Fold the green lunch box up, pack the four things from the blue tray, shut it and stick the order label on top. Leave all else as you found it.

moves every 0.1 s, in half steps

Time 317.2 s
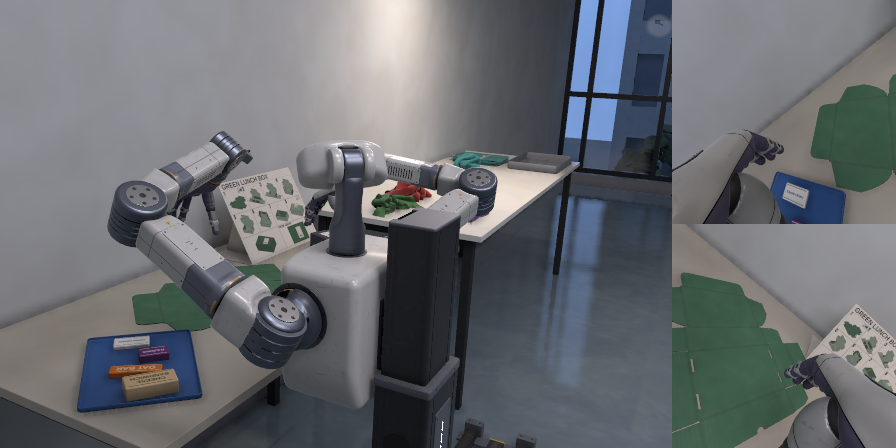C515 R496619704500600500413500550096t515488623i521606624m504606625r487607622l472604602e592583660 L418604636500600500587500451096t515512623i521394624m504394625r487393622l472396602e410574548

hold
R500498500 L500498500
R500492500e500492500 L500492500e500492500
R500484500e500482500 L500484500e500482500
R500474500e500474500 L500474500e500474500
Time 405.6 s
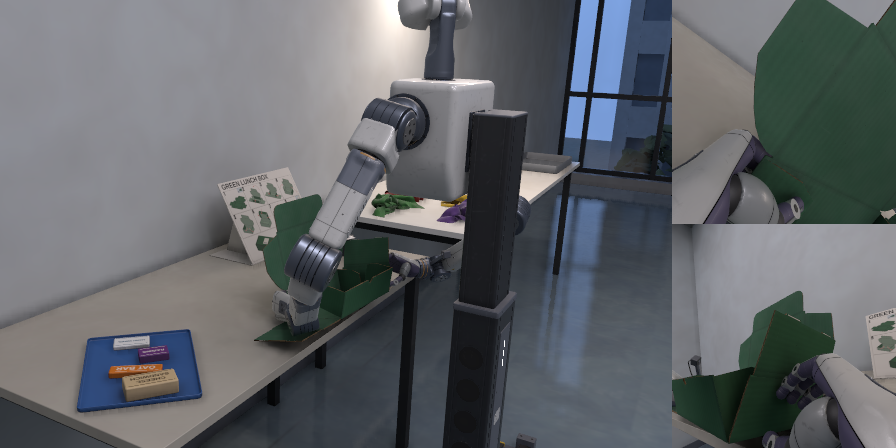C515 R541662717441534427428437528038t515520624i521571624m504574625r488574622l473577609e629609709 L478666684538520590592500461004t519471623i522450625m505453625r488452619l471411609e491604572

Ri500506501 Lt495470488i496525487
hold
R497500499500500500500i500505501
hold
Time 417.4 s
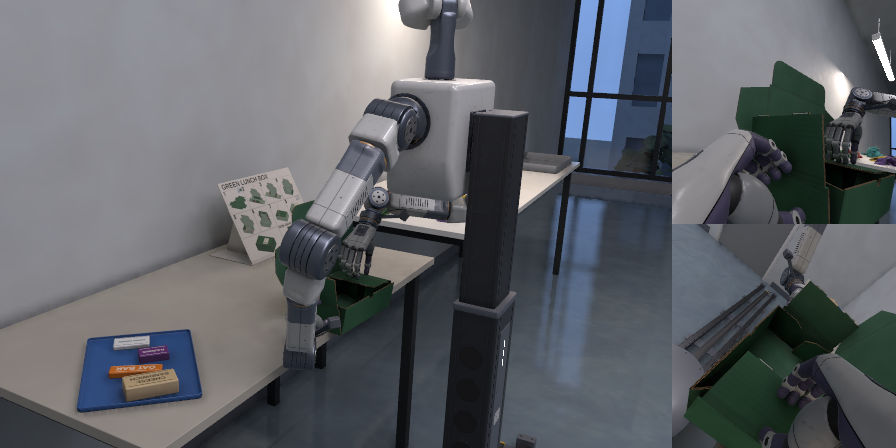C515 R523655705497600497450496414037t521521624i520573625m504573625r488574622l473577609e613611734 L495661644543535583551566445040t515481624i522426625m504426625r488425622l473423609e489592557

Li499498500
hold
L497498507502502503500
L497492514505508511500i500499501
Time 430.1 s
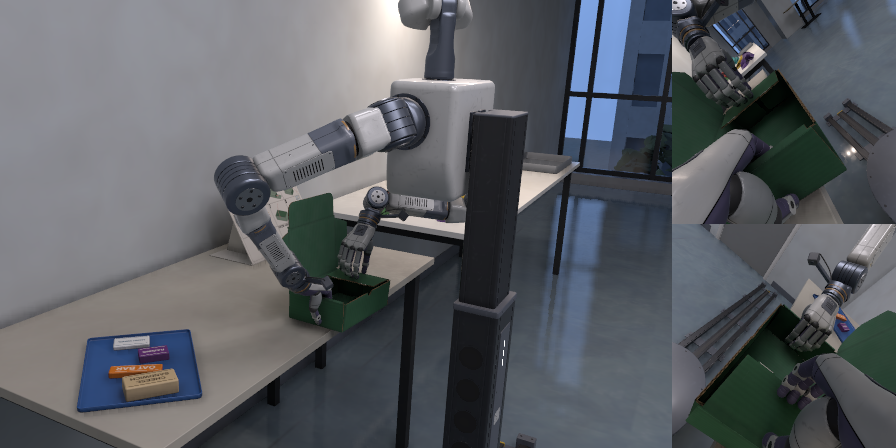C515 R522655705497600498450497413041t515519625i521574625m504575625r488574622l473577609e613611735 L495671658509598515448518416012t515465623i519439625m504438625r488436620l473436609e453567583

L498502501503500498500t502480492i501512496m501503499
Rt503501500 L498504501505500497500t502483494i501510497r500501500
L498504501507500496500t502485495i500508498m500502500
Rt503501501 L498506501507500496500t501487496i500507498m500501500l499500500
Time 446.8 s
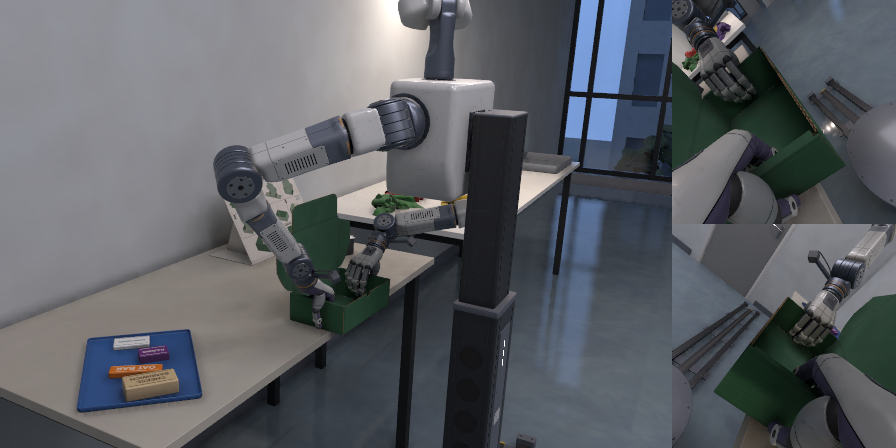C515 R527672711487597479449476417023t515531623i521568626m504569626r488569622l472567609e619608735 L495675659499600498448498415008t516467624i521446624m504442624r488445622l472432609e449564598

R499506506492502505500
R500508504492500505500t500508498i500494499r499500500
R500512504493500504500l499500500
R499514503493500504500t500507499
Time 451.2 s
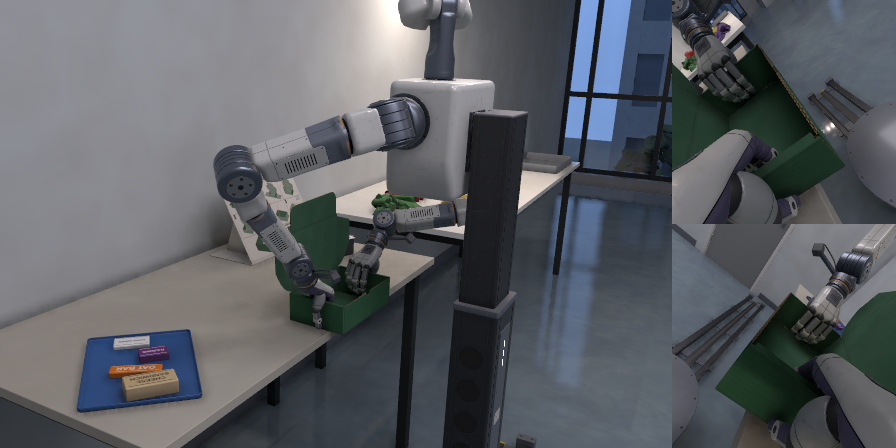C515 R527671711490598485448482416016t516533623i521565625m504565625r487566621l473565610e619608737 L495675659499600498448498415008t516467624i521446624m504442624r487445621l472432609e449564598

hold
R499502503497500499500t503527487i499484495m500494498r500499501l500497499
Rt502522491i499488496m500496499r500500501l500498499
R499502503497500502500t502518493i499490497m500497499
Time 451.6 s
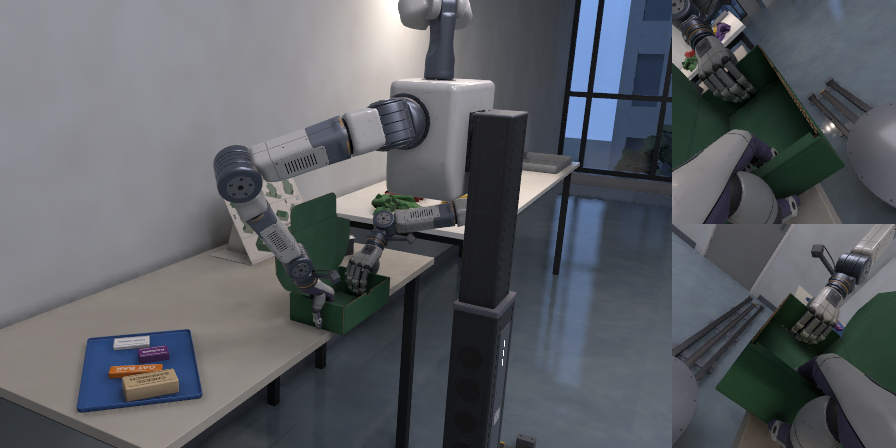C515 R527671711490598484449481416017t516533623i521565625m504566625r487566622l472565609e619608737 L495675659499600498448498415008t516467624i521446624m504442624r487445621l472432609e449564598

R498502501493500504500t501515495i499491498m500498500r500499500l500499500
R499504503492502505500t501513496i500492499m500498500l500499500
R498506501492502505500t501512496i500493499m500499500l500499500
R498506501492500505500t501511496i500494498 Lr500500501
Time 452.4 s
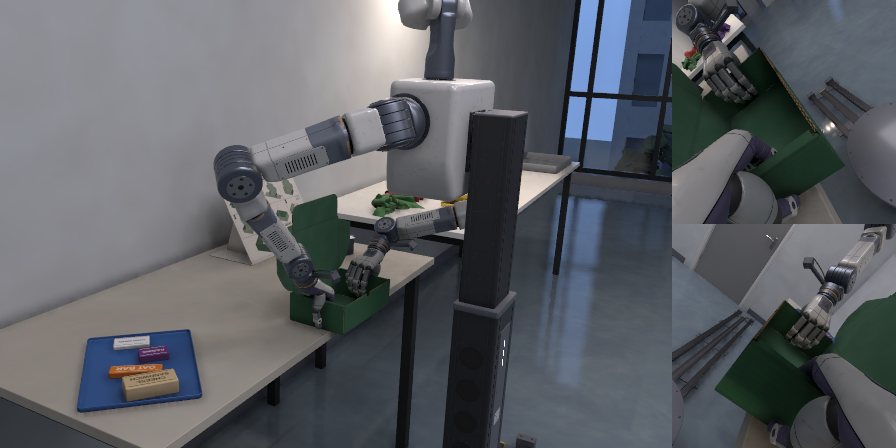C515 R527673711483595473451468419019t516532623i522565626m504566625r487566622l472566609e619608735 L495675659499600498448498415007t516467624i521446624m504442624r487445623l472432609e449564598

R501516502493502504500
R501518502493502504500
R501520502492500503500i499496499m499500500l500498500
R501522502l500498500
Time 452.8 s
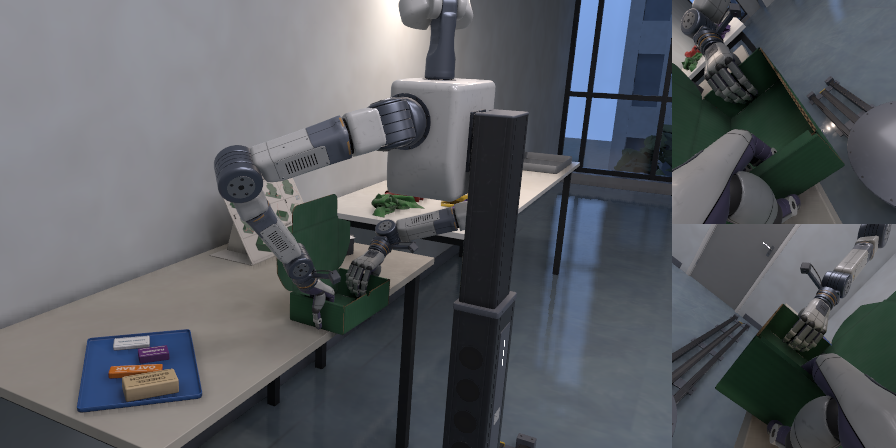C515 R526674711480593470452464420019t516532623i521565626m504566625r487566622l472567609e618609735 L495675659499600498448498415007t516466624i521446624m504442624r487445623l472432609e449564598

Rt500507498i499494498m500498499r500498500
hold
R501520502494504499500
hold
hold
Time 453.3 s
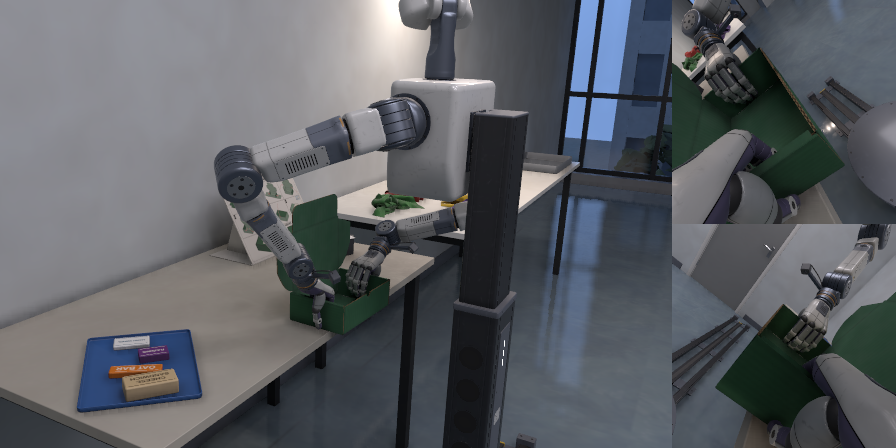C515 R526674711480593470453464420019t516531623i521565625m504566625r487565622l472568609e618609735 L495675659499600498448498415007t516466624i521446624m504442624r487445623l472432609e449564598

R501518502498504497500t500511498i500492498m500497499r500497499l501498500
R501516502500504496500t502522493i500486496m500494498r501496499
R500512500503504493500t503534485i499479492m500491496r501494498l501497499
R500508500505502492500
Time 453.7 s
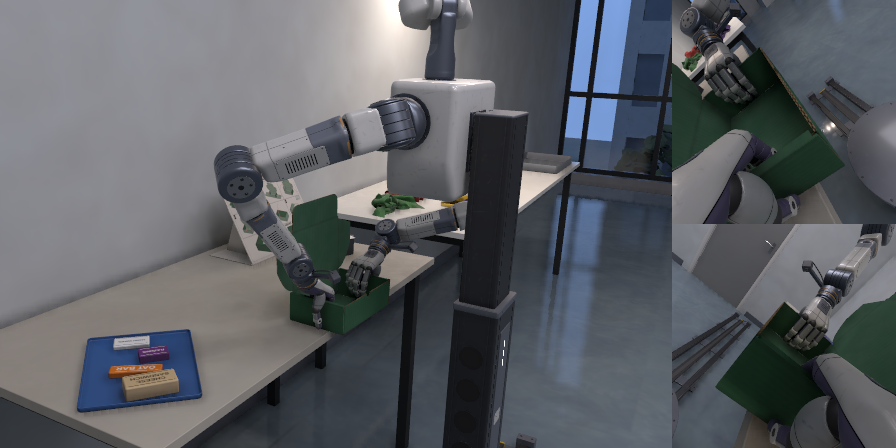C515 R526674712481594472452467419017t516533623i521565625m504565625r488565622l472567609e618609735 L495675659499600498448498415007t516467624i521446624m504442624r487445623l472432609e449564598

R499504498506502491500m501491497
R499500498507502493500t504532485
R498498497506502494500
R498496497506502494500
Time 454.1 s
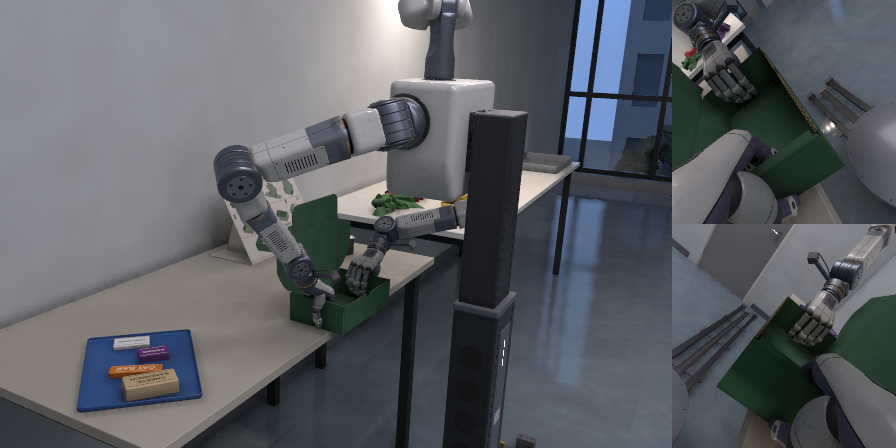C515 R527674712485596478450473418012t516535623i520561624m504562624r488563621l473565609e619608736 L495675659499600498448498415007t516467624i521446624m504442624r487445623l472432609e449564598

Rt504533484i500481493m500492498
hold
Rt504534483
hold
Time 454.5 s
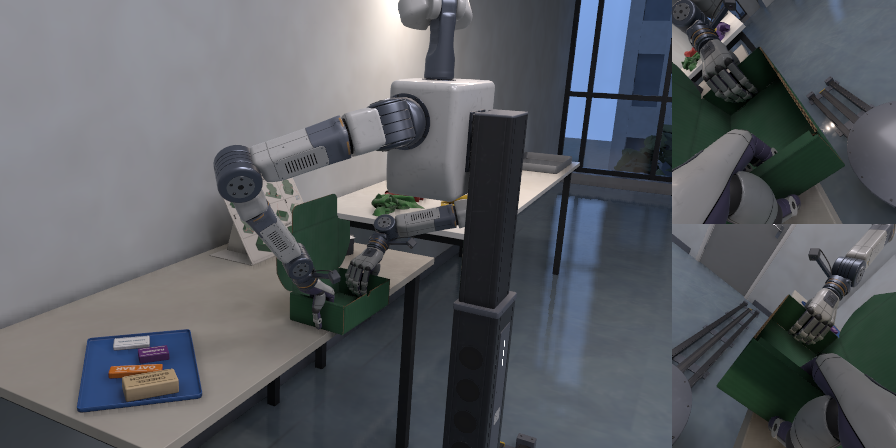C515 R527673712487597480449476418008t516536623i522559624m504560624r488561620l473565609e619608736 L495675659499600498448498415007t516467624i521446624m504442624r487445623l472432609e449564598

hold
hold
hold
R498498497502500499500
R497496495
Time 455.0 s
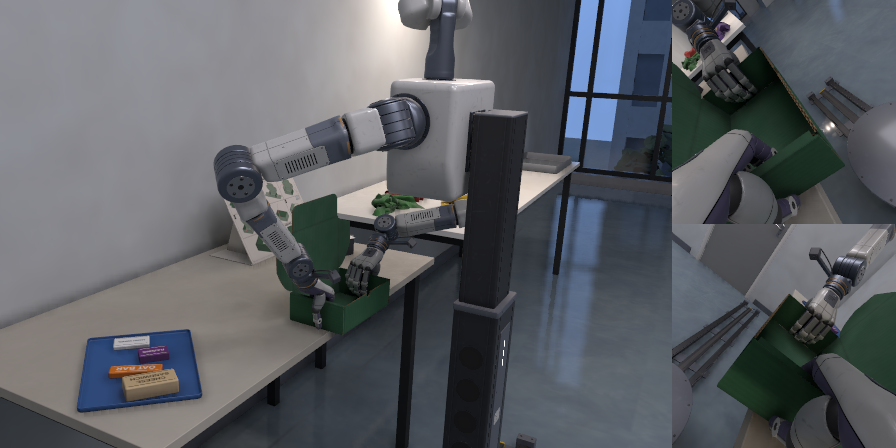C515 R527673712487597480449476417008t516536623i522559624m504559624r488561620l473565609e619608736 L495675659499600498448498415007t516467624i521446624m504442624r487445623l472432609e449564598

R497494495502500496500
R497492495504500495500t505533482i498485494r500499500l500499500
R497490495505500497500
R497492495505500497500
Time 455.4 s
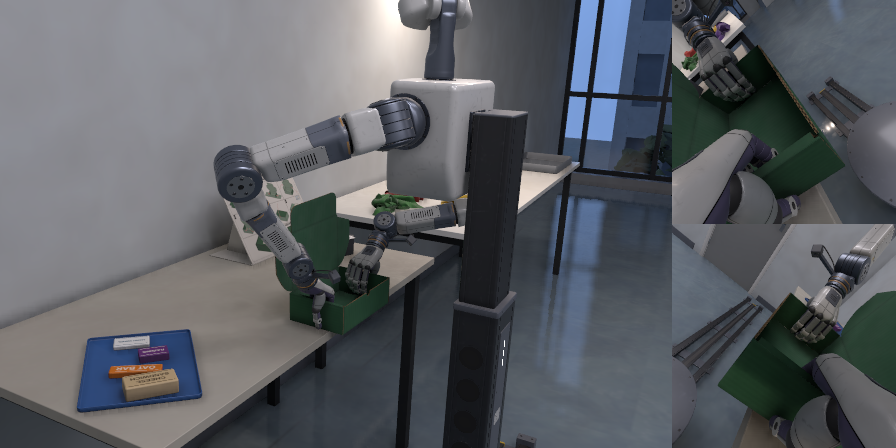C515 R527672712489598483449480417006t516537623i520558624m504559623r488560620l473564608e619607737 L495675659499600498448498415008t516467624i521447624m504442624r487445623l472432609e449564598

R495492496l501499500
R496494498503500498500
hold
hold
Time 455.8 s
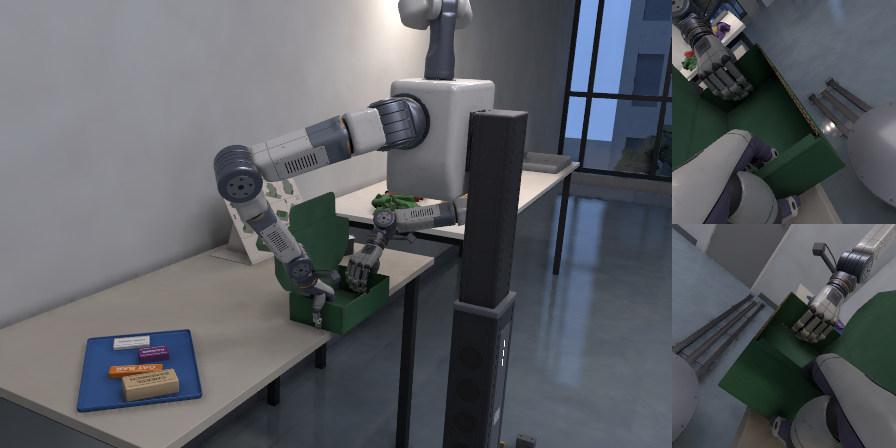C515 R527671712490598485448482416006t516537623i520558624m504559623r488560620l473564608e619607738 L495675659499600498448498415008t516467624i521447624m504442624r487445622l472432609e449564598

hold
R498500497494500501500t504526488i501489497m500498500r500500501l499500500
R499502498489500505500t503520491i501492498m500500501r499501501
R500506500483500511500t503517493i500494498m500501500r500499500
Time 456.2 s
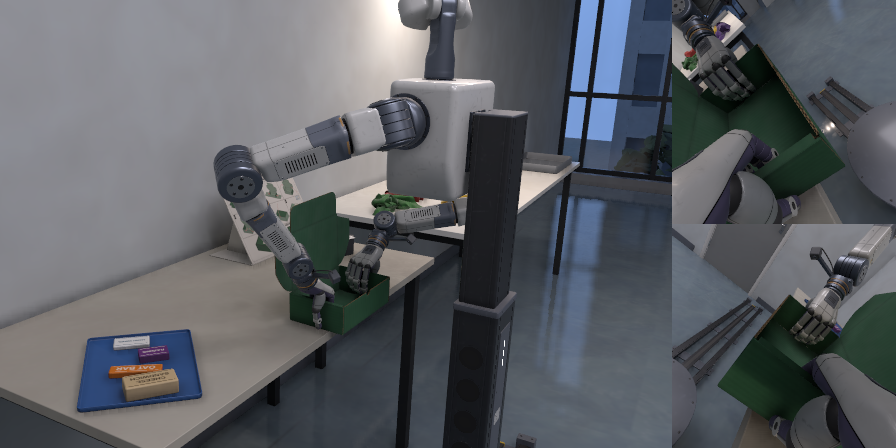C515 R527671712488597481449478417007t516536623i521558625m504559624r487561621l473564609e619607738 L495675659499600498448498415008t516467624i521447624m504442624r487445623l472432609e449564598

R504508502478502514500t502514495i500496499m500501500
R504508502480502513500t502513496i500498500
R502508503483502511500t501512496i500499500l499500500
R500508504488502507500t501512496i500500499
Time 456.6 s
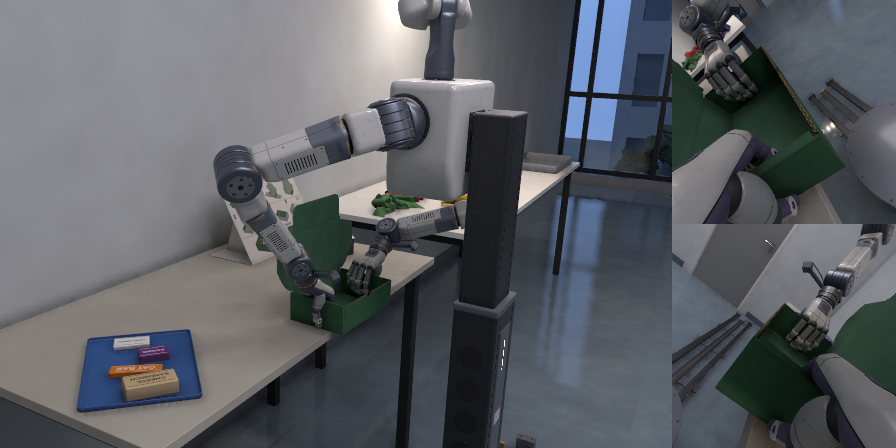C515 R528673711482594471451466419011t516533624i521558625m504560624r488559621l472565609e619608736 L495675659499600498448498415007t516466624i521446624m504442624r487445623l472432609e449564598

R500512504t501512496i500501500 Lt503492498m500499501r500502499
R500516504t500512496m500501500l500499500
R500520504
R500522504t500511497i500498500l501499500
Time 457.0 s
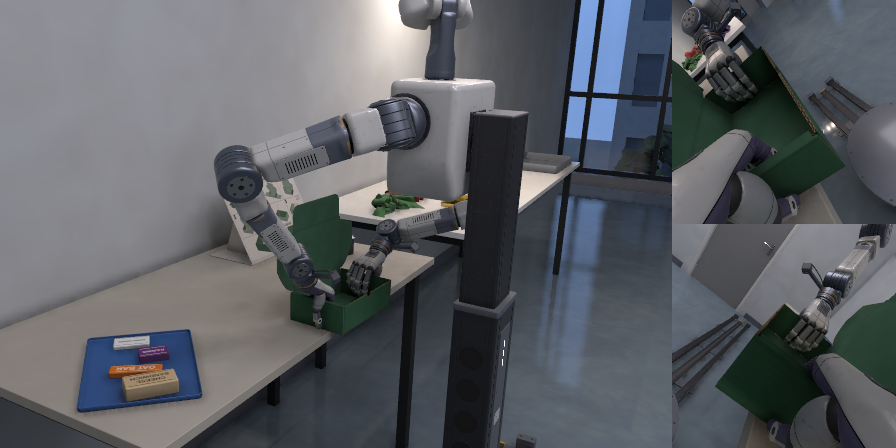C515 R527674711481594471452465420013t517533624i521561625m504561624r488559621l472568609e619608736 L495675659499600498448498415007t516466624i521446624m504442624r487445623l472432609e449564598

R500522504t499509498i499495499r500501500
R499520503501504494500l501500501
R500516500510504489500
R499512498518502484500i500497499e498502501
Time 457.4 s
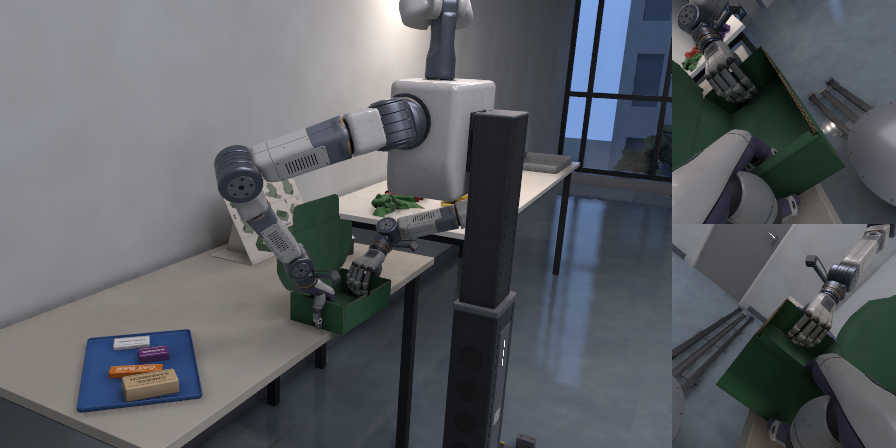C515 R528674712484596477450472418010t517535623i520558625m504561624r488560621l473569610e619608736 L495675659499600498448498415007t516466624i521446624m504442624r487445622l472432609e449564598

R497508495523500481500l500499500
R495508492527500479500t499505498
R495508492529502479500t500504499i500496499l500499500
R494510494527502483500
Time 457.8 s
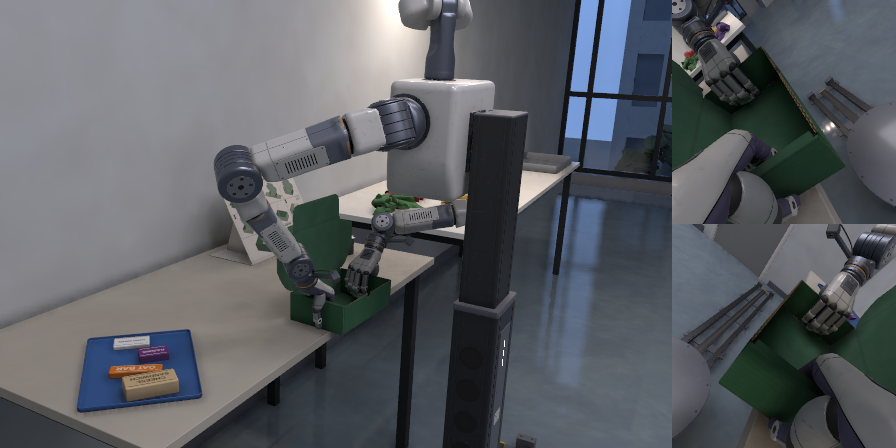C515 R527675711496600493447492415010t516535623i521558625m504561624r488560621l473568609e617608737 L495675659499600498448498415007t516467624i521446624m504442624r487445622l472432609e449564598

R495512496520500487500i500498499
R497512499512500493500t501508498l500499500
Rt500508498
hold
hold
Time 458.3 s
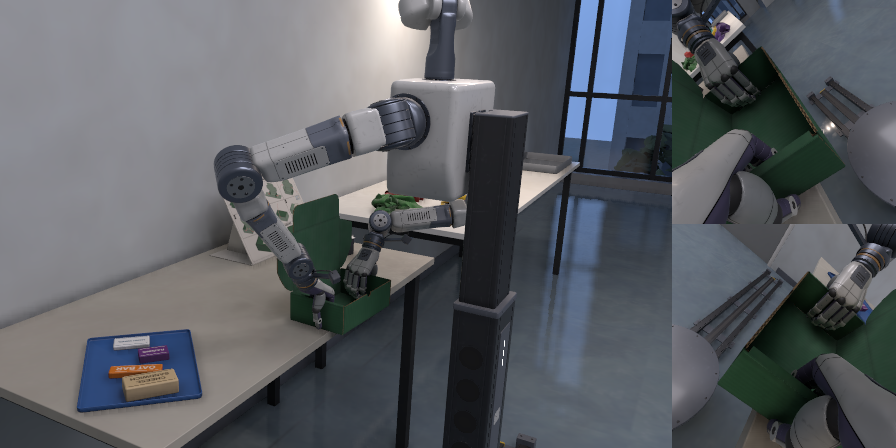C515 R527675711501600502447502415011t516533624i521557624m504561624r488560621l473567610e615609736 L495675659499600498448498415007t516467624i521446624m504442624r487445622l472432609e449564598

R499510503505500497500
R501508502510502494500
R501504502514502492500
R502502499517502489500
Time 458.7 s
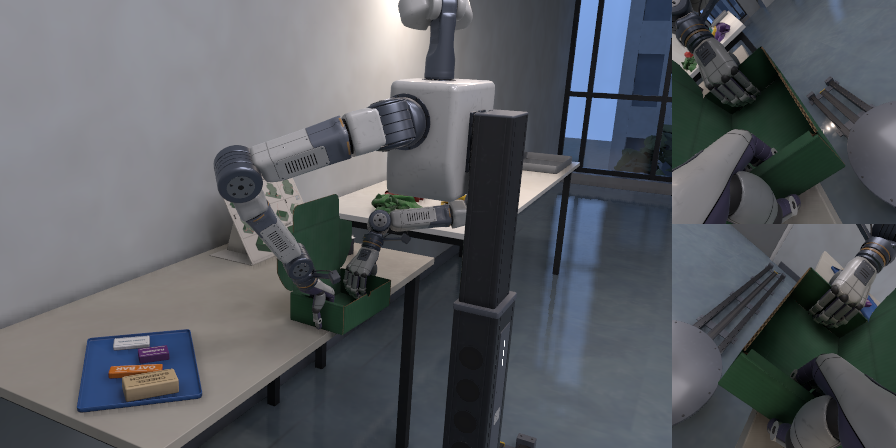C515 R527675711504600506446508416011t516534624i521558624m504561624r488560621l473567610e615610736 L495675659499600498448498415007t516467624i521446624m504442624r487445622l472432609e449564598

R502500499515502490500
R502498499512502493500
hold
R500500500503500498500i500496499l500499500
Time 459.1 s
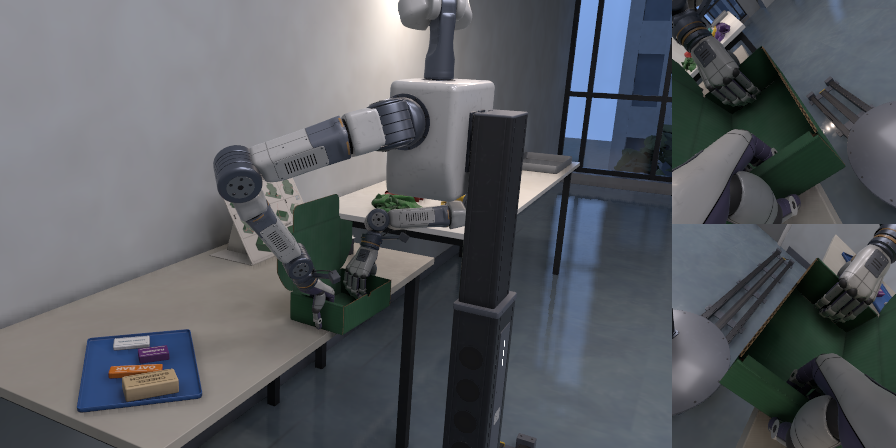C515 R528674711509599514446516417010t516535624i521559624m504561624r488560621l473567610e613611735 L495675659499600498448498415007t516467624i521446624m504442624r487445622l472432609e449564598

Rm500499500
hold
Rl500499500
Rt501515494i500491497m500497499l500498499
Rt503527488i499484494m500494498r500498499l500498499
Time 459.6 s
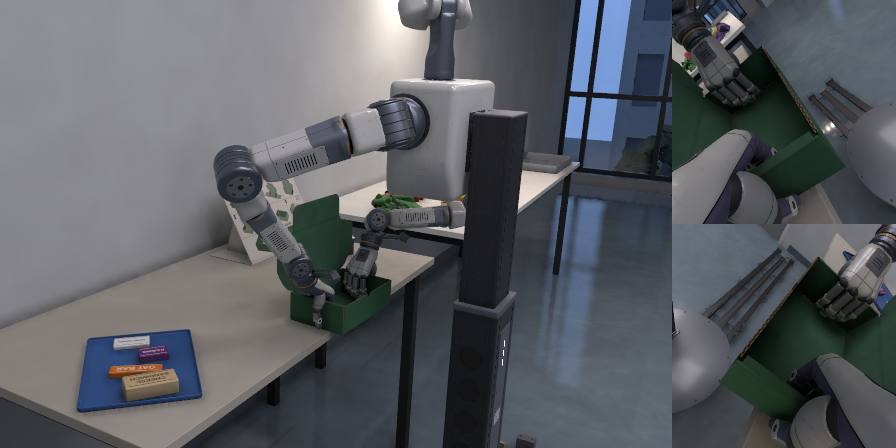C515 R528674711509599514446517418008t516536623i521558624m504559624r488560621l473564609e613611735 L495675659499600498448498415007t516467624i521446624m504442624r487445622l472432609e449564598

Rt504533483i499481492m500493497r500497499l500498500
Ri499482492m500493497l500499500
R498500497497500502500t504531484i499481492
R499500498490500506500r500499500l500498500
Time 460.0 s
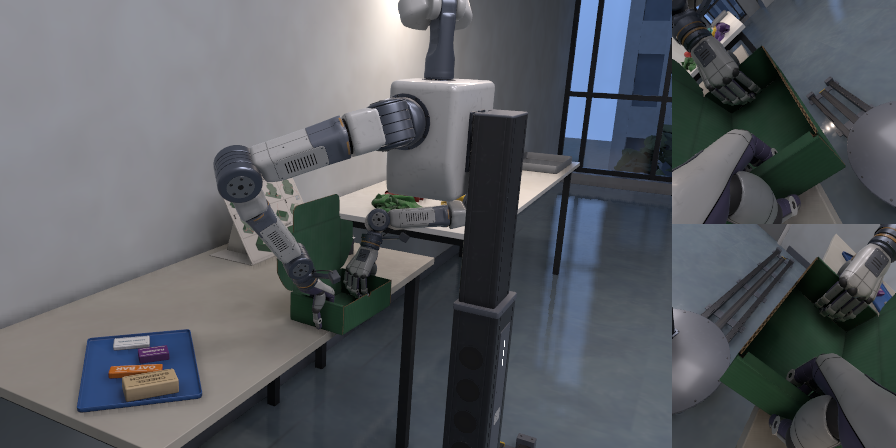C515 R528674711508599513446515417004t518538623i527556624m504557623r488558620l473563609e613611735 L495675659499600498448498415007t516467624i521447624m504442624r487445622l472432609e449564598

R500500500483498511500r500499500l500499500
R503500501476498515500
R504500502473498517500t500533483i491482491r500499500l500499500
R502500503471500518500
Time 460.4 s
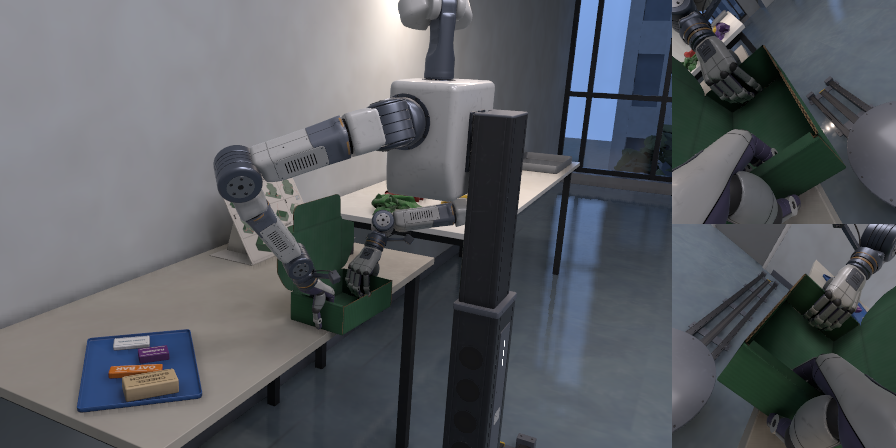C515 R528674711499600500446499416003t519538623i528556625m504556623r488557620l473562609e617608737 L495675659499600498448498415007t516467624i521447624m504442624r487445622l472432609e449564598

R499500503473500517500t500532484i492480490m501495498r500498500
R498500501476500515500
R497500499483500511500
Rt502529484m500493496r501495498l500499500
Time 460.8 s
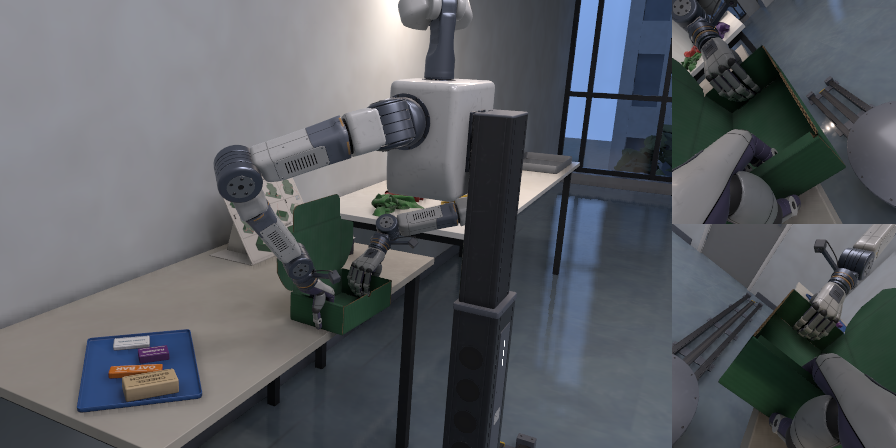C515 R528674712489598484447481418003t517539623i522557625m504558624r487558621l472562609e620606739 L495675659499600498448498415007t516467624i521447624m504442624r487445622l472432609e449564598

hold
hold
R495500496502500499500
R495500496507502496500
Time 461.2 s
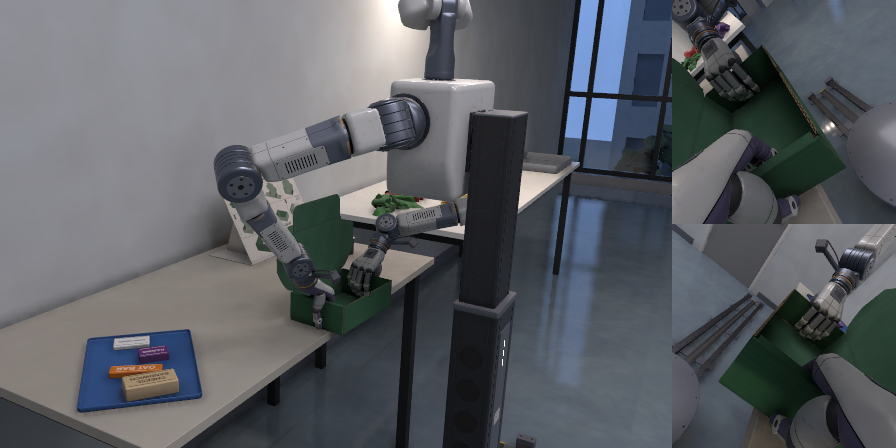C515 R528674712490598486447482417003t517539622i522557625m504558623r488558621l472561609e620606739 L495675659499600498448498415007t516467624i521447624m504442624r487445622l472432609e449564598

R494500494513502490500e493506493
R494500494518502487500t502529486i497478489m501493497l501499500
R493500493521500485500
R493502493524500485500
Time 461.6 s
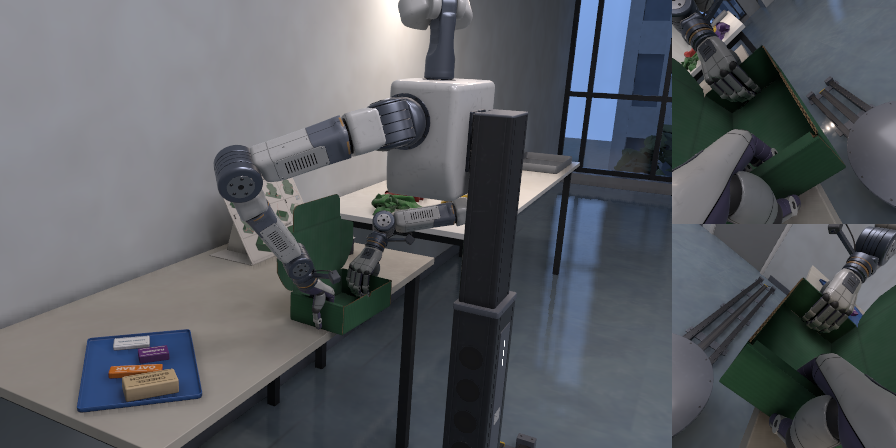C515 R528674711499600498446498416003t517538623i522556625m504557623r488557620l473560609e618607738 L495675659499600498448498415007t516467624i521447624m504442624r487445622l472432609e449564598

R492502495522500486500
R493502497520502487500
R494502499514502492500
R497502499508500495500
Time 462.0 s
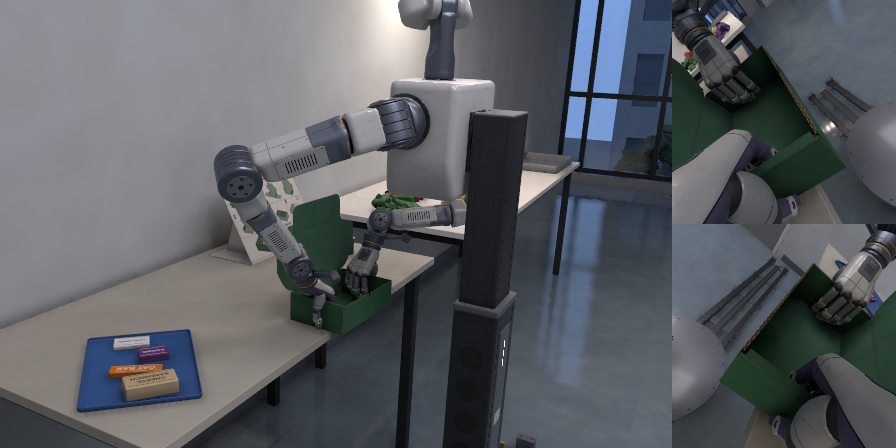C515 R528674711506599509446511417003t517538623i522556624m504557623r488556620l473560609e615609737 L495675659499600498448498415007t516467624i521447624m504442624r487445622l472432609e449564598

Rt503531484m500495498l499499500
hold
hold
R498502501495500503500t501524489i497483492m501497499r500499500l500499500
R499500503486500508500t500518493i497486494m501499500
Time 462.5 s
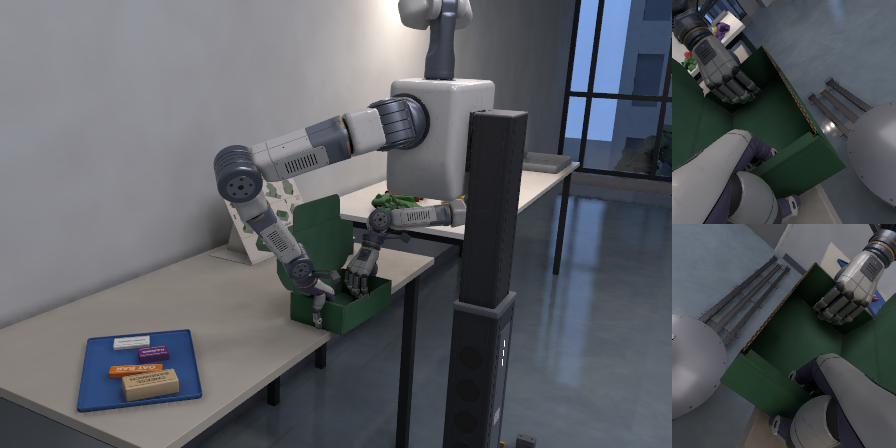C515 R528674711506599510446512417004t517538623i522556624m504557623r488556620l472559609e615609737 L495675659499600498448498415007t516467624i521447624m504442624r487445622l472432609e449564598

R502500503478500514500t500514495i499489496m500500501
R502498503471500518500t502511496i501492497
R503496505468500520500t502509497i501493497m500501500
R503496505468502520500t502508498i500492497r500499499
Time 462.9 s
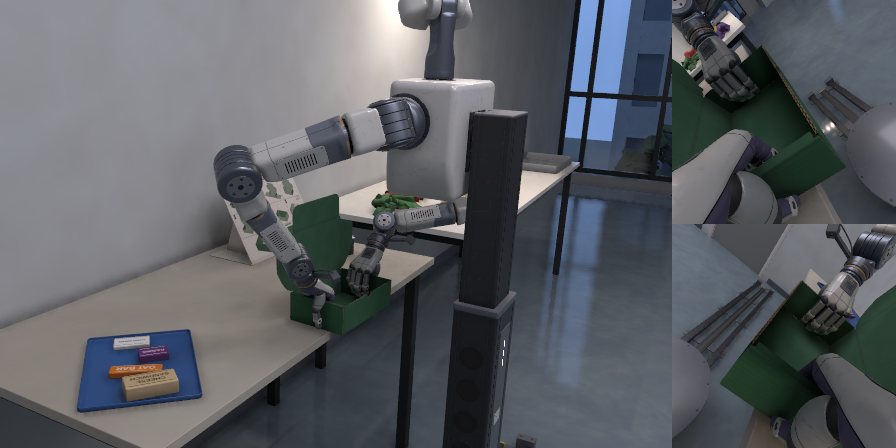C515 R528674711494599491446490416005t515537623i520557625m504558624r488557621l472558609e619606740 L495675659499600498448498415007t516467624i521447624m504442624r487445622l472432609e449564598

R503496505468502520500t502506498i500493497e516496492 Lt502491498m500499501
R501496506469500519500
R500500507476500518500t501507498i500495498r500501500
R500504507484502512500i500498499r500502501l500499500
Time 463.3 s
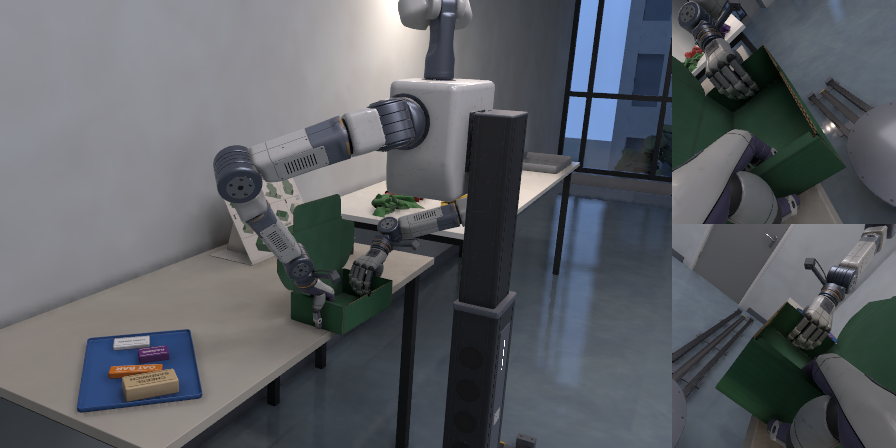C515 R529673711483595473450468420009t516532624i520554624m505558624r488557620l473560609e621606738 L495675659499600498448498415007t515466624i521446624m504442624r487444623l472432609e449564598

R500510507490504506500 Lr501504498
R500514507i500499500l500498500
R500520507
R500524507l500498499
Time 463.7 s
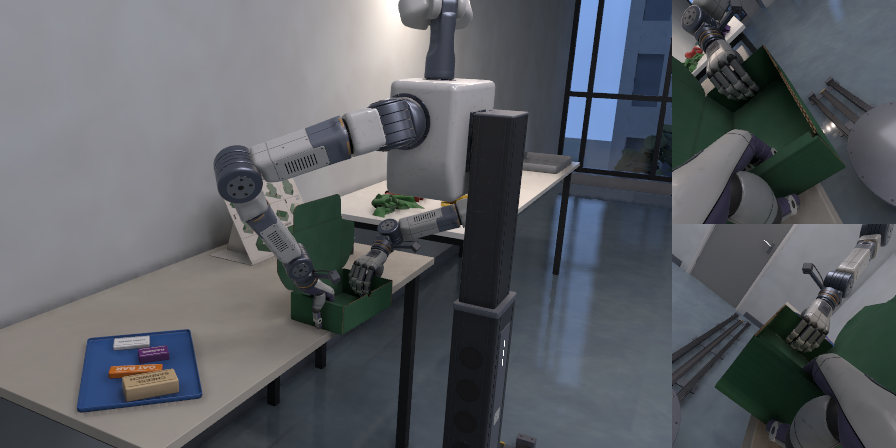C515 R528673711481594471451466420010t517532624i520556624m505558624r488558621l472563610e620606738 L495675659499600498448498415007t515466624i521446624m504442624r487444622l472432609e449564598

R501524506t499512497
R501524506494506501500l500498500
R500518504500504496500t499511497l500499500
R499514503508504490500
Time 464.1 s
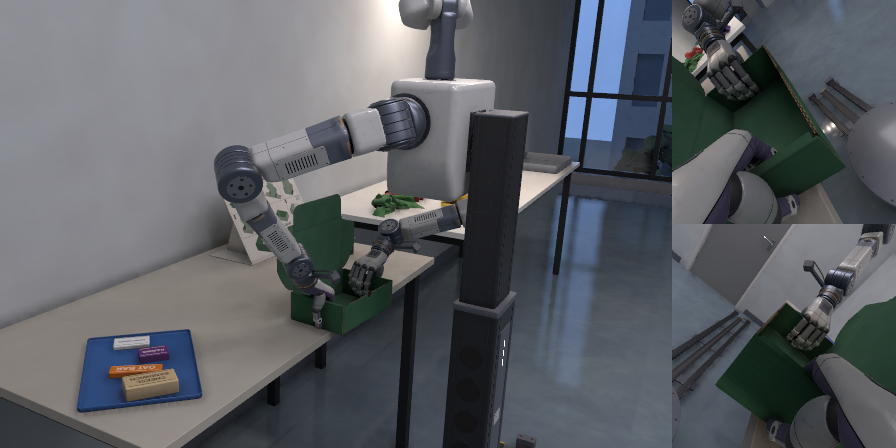C515 R528674711482595474450468420009t517533624i520556624m505558624r488558621l472564609e621606738 L495675659499600498448498415007t515466624i521446624m504442624r487444622l472432609e449564599

R497512499517504485500
R495508496523504481500l500499500
R493508493527502479500 Lr500502499
R493508493528500480500t499505499i500496498
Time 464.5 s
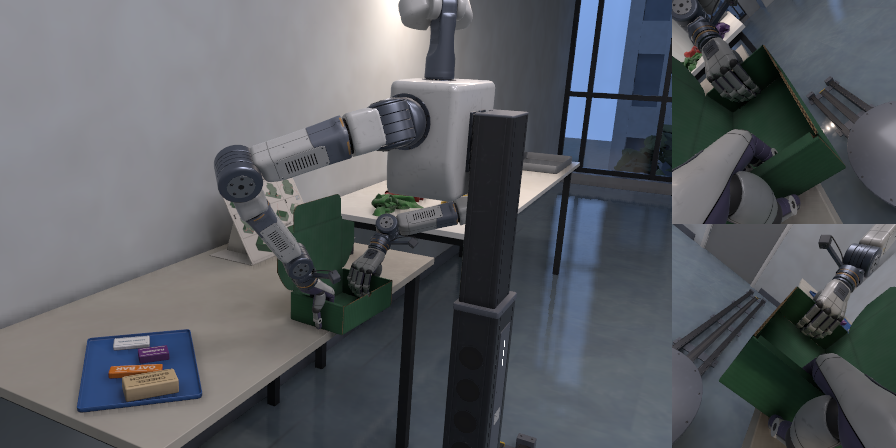C515 R529675712491599487447484417006t517537623i520557625m505559624r488558621l473563609e619606740 L495675659499600498448498415007t515466625i521446624m504442624r487445622l472432609e449564598

R494510494523500483500
R495512496518502487500i500496499
R497512499512502493500t500507498i500498500
R498512501507500496500t499509497
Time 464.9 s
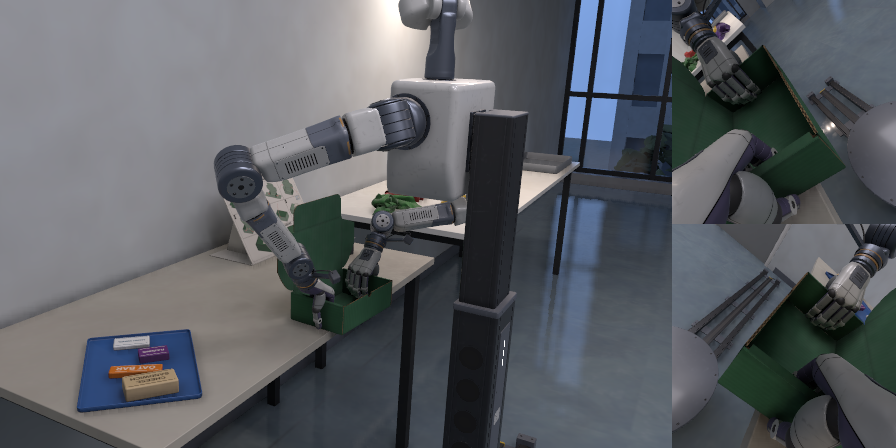C515 R528675711501600501445501416008t517534624i520556624m505559624r488558621l473563609e616608739 L495675659499600498448498415007t515466624i521446624m504442624r487444622l472432609e449564598

hold
hold
R499510503 L497510495
R499506503 L494506494
R492504505 L492504498
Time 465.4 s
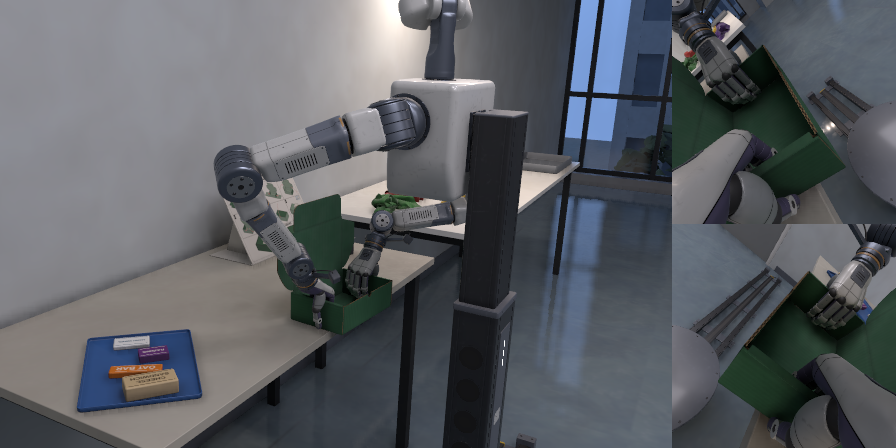C515 R528675711501600502446502416008t517534624i520556624m505559624r488558621l473563609e616608740 L495675659499600498448498415007t515466624i521446624m504442624r487444622l472432609e449564598

R481502512502498499500 L487502501498498501500t503491497i500504499m500502500
R473502517502496499500 L480502506
R465502520502494499500t500507498i500496499 L476502510498496501500t501491498r500502499
R464502522502494499500i500496499 L475502513
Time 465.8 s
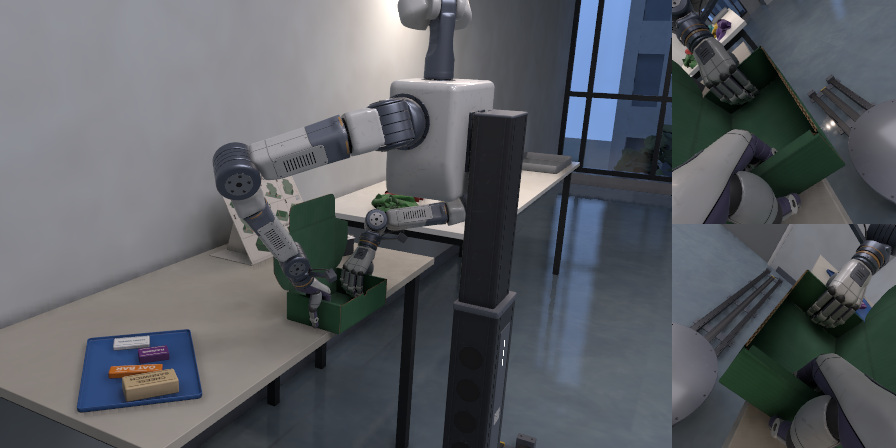C515 R523674714502600502448503415006t516536623i520557625m505559624r488558621l473563609e611609741 L492674660499600497449497414006t516465624i521445624m504443624r487444622l472432609e448562600

R466502521502494499500 L478502514
R471502518 L482502509500498500500
R480502513501498502500 L487502506
R488502507501498502500
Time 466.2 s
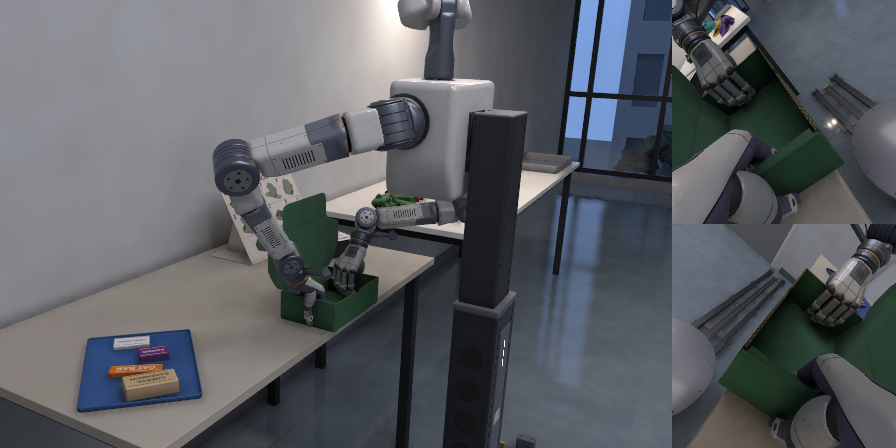C515 R518674717502600503450503413006t516536623i521557625m505559624r488558621l473563609e605610743 L488674662499600497450497413006t516465625i521445625m504443624r487444622l472432609e448561602

hold
Ri500495498
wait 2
R502502499t500503499i500498499 Lt500496499i500503499r500501500
Rt499500500i500500501 Lt500501500i500501500r500501500
R503502498t500498500i500502500m500502500r500502500l500502500 L501502502t500502500i500498500m500498500r500498500l500498500
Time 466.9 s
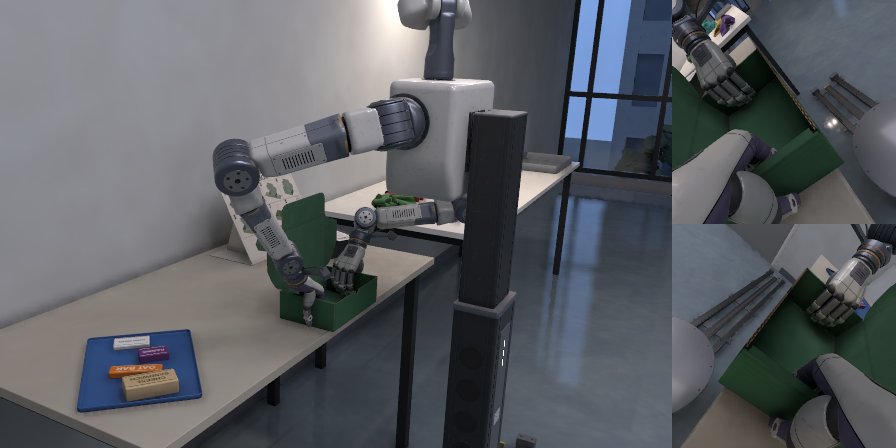C515 R517674717501600503451503413007t516536624i521557625m505559624r488559621l473563609e605610743 L488674662499600497450497413007t516466625i521445625m504443624r487444622l472432609e447561602

R505500497t500496500i500505500m500505500r500505500l500505500 Lt500504500i500495500m500495500r500495500l500495500
R507498496t500489500i500513500m500511500r500510500l500510500 L501496502t500510499i500487500m500489500r500488500l499493501
R507486496t499478501i500527500m500517501r500522500l499518501 L501486502t499521500i500478501m500479501r500477500l500481500
R508456495t499480501i500521500m500517501l500517500 L502456503t499520500i500474500m500483501r501481500l501485500
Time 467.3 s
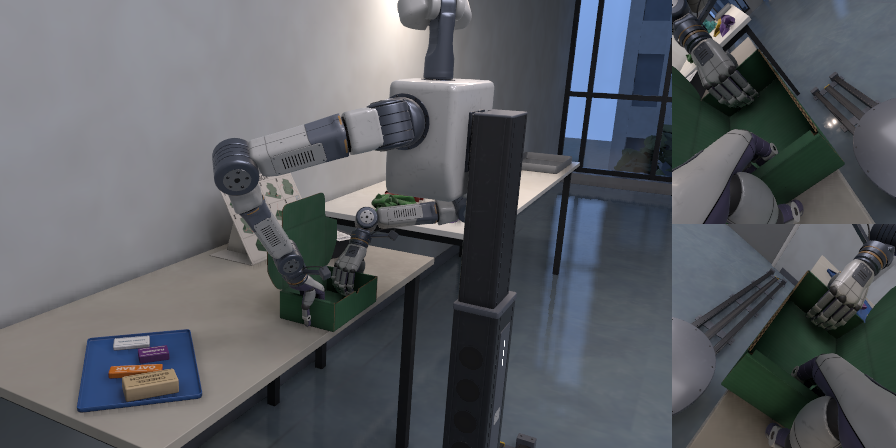C515 R518674717501600503451504413024t516528624i521567625m504567624r488567621l473571609e606609743 L488674662499600497450497413023t516473625i521436625m504435625r487435622l471425610e447560602

R511424495i500511500m500512501r500512500 L502424503t499513500i500485500m500487500l502493499
R516404499497502499500e522482520 L508406509m500494500r500494499l500499499
R520404506493506497500 L515408521t500501500
R533424522485514495500r500501500 L531436549i500501500l500501500
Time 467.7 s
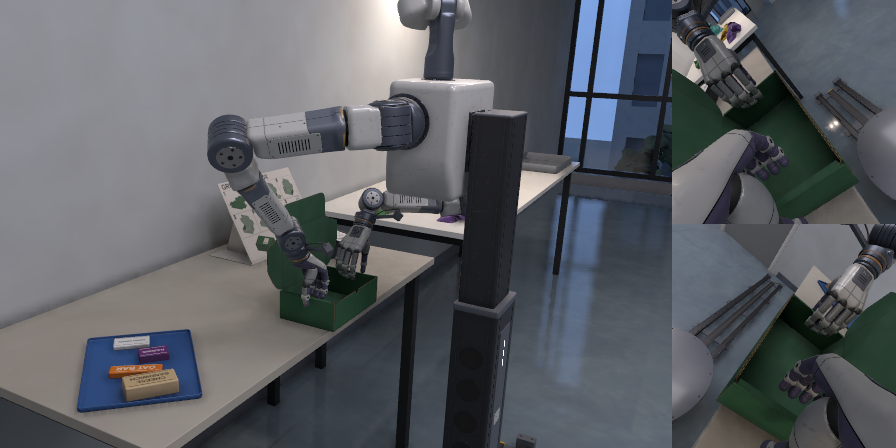C515 R521656716502600502449502414056t515511625i521583625m504582625r488583621l473585609e610606747 L490657664498600497450497413058t515490625i521416625m504418625r487417622l472413609e444546603

R542446537477520493500 L541470573500498500500r500499500
R547462549471526492500 L543514580500496500500e506536574
R543470551469528491500 L533550569502492499500e514568557
R533476545469528491500 L519580549503490498500e522596524
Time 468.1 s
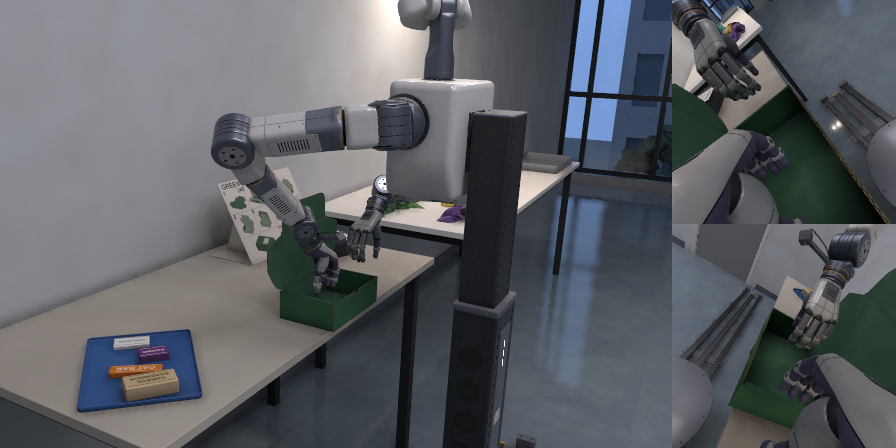C515 R530647724505598483436491424057t515511625i521583625m504582625r488583621l473585609e621598751 L497657679499600497453497412057t515490625i521417625m504418625r487416621l472415609e445551616

R520482539470526493500 L508596532505488497500e528608496
R511488536470526493500 L501586516506490499500e528594487
R509490537471528492500 L500566507504494500500e523568488
R510490539470528490500 L499546503
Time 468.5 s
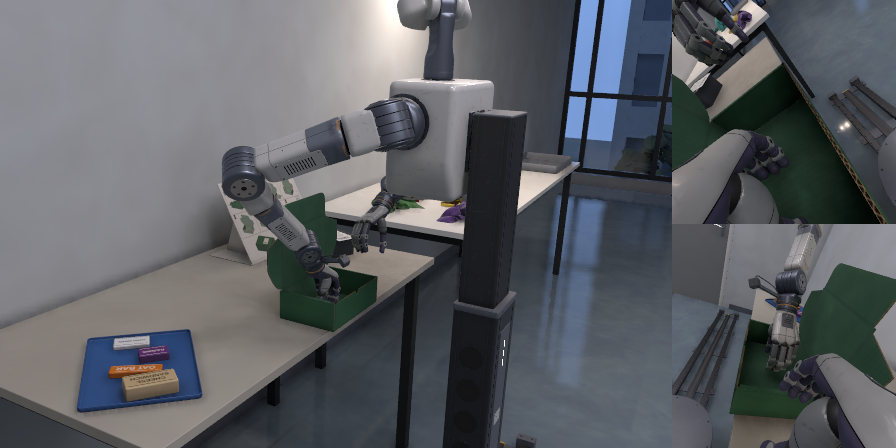C515 R533644731505593462422480440057t515511625i521583625m504582625r488583621l473585609e627595751 L499673683500600500458500409057t515490625i521417625m504418625r487416621l472415609e450568616

R510490539469528491500 L501532502
R509492537470526493500 L498526497
R506492536471526492500 L497526495t500498500
R504492537471526492500 Lt501493500i500502501m500499501
